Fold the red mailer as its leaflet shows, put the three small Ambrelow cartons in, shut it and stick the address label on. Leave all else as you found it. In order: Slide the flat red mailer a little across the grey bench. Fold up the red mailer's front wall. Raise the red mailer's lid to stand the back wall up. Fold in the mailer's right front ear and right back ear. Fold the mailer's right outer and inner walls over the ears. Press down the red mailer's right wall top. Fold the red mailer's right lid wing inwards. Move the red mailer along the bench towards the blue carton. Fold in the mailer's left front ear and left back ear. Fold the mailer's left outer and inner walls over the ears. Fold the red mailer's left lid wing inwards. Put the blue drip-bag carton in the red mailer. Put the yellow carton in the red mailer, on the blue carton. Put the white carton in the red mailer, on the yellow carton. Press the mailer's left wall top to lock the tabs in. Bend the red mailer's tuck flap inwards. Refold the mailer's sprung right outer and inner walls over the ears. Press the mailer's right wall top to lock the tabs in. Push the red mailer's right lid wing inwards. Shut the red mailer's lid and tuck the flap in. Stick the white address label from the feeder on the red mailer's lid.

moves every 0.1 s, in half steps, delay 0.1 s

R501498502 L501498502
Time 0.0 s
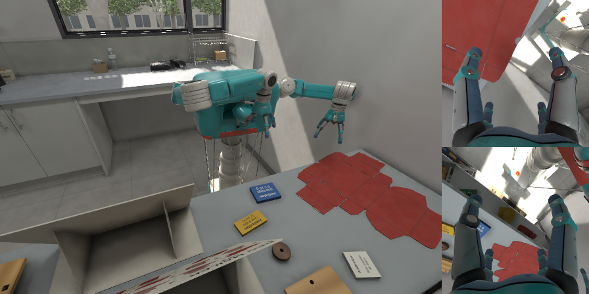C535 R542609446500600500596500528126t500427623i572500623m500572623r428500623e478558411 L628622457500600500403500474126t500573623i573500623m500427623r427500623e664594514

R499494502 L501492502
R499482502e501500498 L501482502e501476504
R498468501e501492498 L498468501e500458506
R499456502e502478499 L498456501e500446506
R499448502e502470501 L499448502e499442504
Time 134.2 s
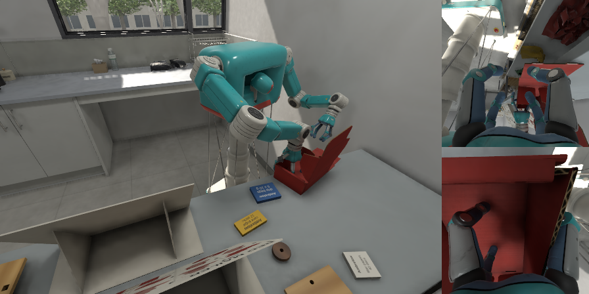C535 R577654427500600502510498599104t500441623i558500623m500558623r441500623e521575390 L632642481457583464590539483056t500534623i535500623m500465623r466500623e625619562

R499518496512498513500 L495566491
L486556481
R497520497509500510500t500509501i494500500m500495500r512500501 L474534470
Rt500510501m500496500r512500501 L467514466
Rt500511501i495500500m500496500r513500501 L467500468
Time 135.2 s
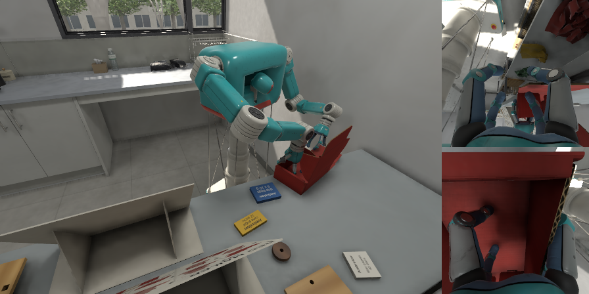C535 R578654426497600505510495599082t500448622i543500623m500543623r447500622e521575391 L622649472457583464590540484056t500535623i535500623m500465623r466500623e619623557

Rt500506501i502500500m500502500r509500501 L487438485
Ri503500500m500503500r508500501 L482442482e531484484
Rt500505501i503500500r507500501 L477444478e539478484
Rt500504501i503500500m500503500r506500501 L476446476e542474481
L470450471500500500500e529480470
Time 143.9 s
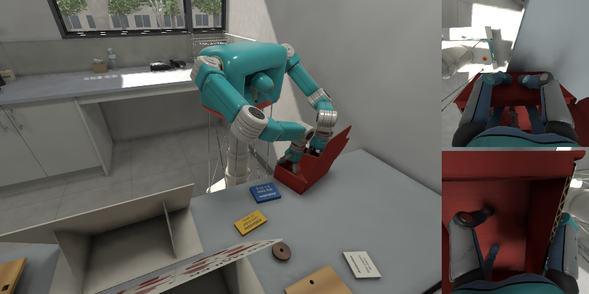C535 R578654426497600505510495599086t500448622i549500623m500548623r447500622e522575391 L612646438503600496600496491012t500515620i516500620m500490618r490500618e632599509

L500514494i474501481m502510494r513501492
L500518494i474501481m502510494r513502492
L500520494i477500486m500514490r516500489
L500520494
hold
hold
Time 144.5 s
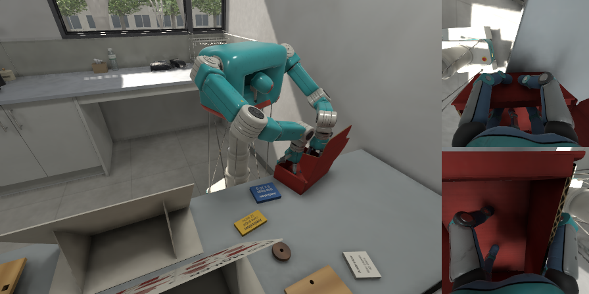C535 R578654426497600505510495599086t500448622i549500623m500548623r447500622e522575391 L612647438504600496599496490012t500515619i516500620m500490617r490500618e632599509

hold
Lt500489494i480500488m500511493r513500492
Lt500493497i485500493m500506497r508500496
L498518494t500495498i487500494m500504498r506500497
Lt500497499i491500497m500501500r502500500
L498516494t500505502i502500501m500491504r491500504
L498512494t500510504i509500503m500485506r485500506
L498502494t500510503i510500503m500484505r484500505
L499492496t500512502i513500502m500486503r486500503
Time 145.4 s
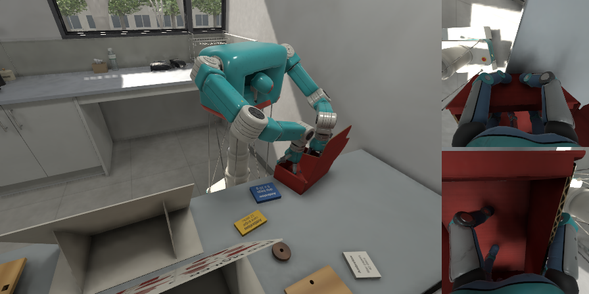C535 R578654426497600505510495599086t500448622i549500623m500548623r447500622e522575391 L612648438504600496599496491018t500518621i518500621m500486619r487500619e632600509

L500486500t500505501m500494501r493500501
L501476502t500505500i507500500m500493500r493500500
L501466502i503500500
L501446502t500505500i504500500m500494500r494500500e524470495
L499434504e535452491
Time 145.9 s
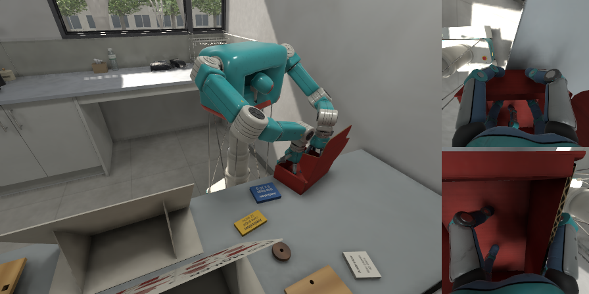C535 R578654426497600505510495599086t500448622i549500623m500548623r447500622e522575391 L612644438503600496600496491048t500531623i532500623m500470623r469500623e633598508

L499440504i502500500e535450491
L499460504e520470496
L501480502e508488498
L500492500
hold
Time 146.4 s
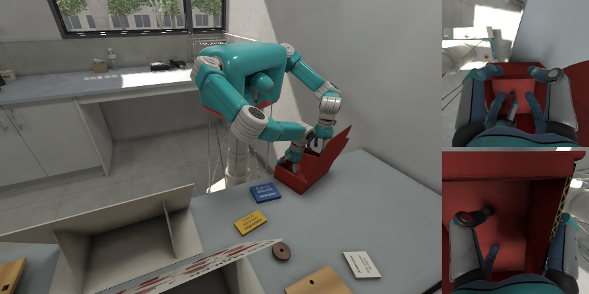C535 R578654426497600505510495599086t500448622i549500623m500548623r447500622e522575391 L611631439503600496599496491055t500535624i535500623m500466623r466500623e639589506

hold
hold
Le486522502
Le470542505
L498500499e462548505
Le459546502
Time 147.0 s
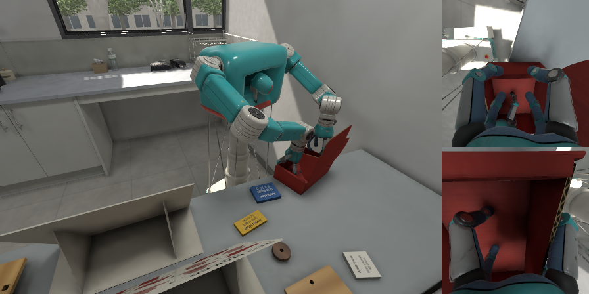C535 R578654426497600505510495599086t500448622i549500623m500548623r447500622e522575391 L611631439503600496600496491055t500535624i535500623m500466623r466500623e636594507

L500500500e465536502
Le480520502
hold
hold
hold
L502498501497496503500
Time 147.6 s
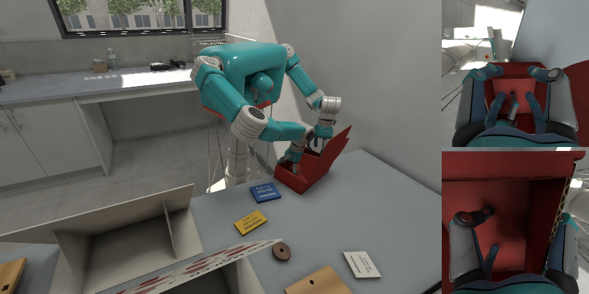C535 R578654426497600505510495599086t500448622i549500623m500548623r447500622e522575391 L611631439503600496600496491056t500535624i535500623m500466623r466500623e629601507

L507498504494490508500e516500518
L514496511488482514500e533496534
L519494513484476517500e543496545
L519496515481474520500e543496554
L519496515481472520500e532504557
